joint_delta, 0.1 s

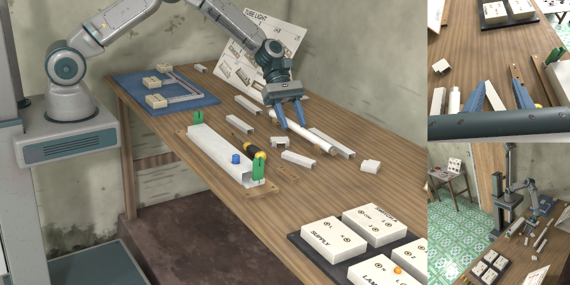R joints 12 51 -29 83 142 -38 98, 552 -462 968, -11 -73 -68, -99 13 1, 45. Torso joints 537. Base. Camera -259 -1450 1528, 44 78 -44, 87 -49 1

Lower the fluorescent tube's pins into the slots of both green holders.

R533554563392492465478500 B500500500
